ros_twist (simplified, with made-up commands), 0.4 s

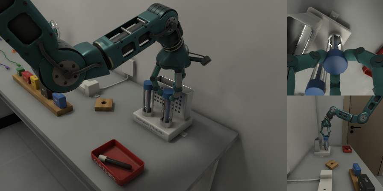R 486 274 998, 0 0 -100, -73 -68 0, 33, tips 0 -24 151, 22 12 151, -21 12 152. Base. Camera 355 -341 1352, 7 86 -51, 100 -6 4

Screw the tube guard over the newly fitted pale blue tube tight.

twist: {linear: {x: 0.000, y: 0.000, z: 0.000}, angular: {x: 0.01, y: -0.01, z: 0.09}}
gripper: {position: 0.034}
thumb: {thumb_x: 0.000, thumb_y: -0.088, thumb_z: 0.052}
index: {index_x: 0.104, index_y: 0.060, index_z: 0.085}
middle: {middle_x: -0.107, middle_y: 0.061, middle_z: 0.088}
cmd_vel: {linear: {x: 0.000, y: 0.000}, angular: {z: 0.000}}
